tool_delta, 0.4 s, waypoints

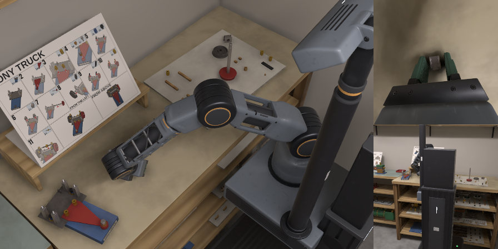R -161 1163 828, 18 81 56, 95 0 -32, 36. Base. Camera 1186, 0 76 65, 100 0 0

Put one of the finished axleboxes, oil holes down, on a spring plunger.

R499500501500500500464 B500500500
